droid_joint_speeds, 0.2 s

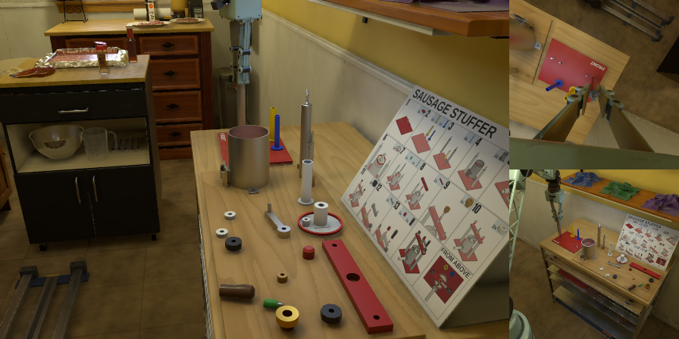R joints -27 44 77 0 59 10, 834 417 1070, 0 0 -100, -30 95 0, 24. Torso joints 147. Base. Camera 656 -946 1378, 14 90 -41, 99 -16 -1

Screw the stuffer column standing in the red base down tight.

[-0.01, -0.01, 0.03, -0.03, -0.04, 1.59, 1.00, 0.000, 0.000, 0.000, 0.00]
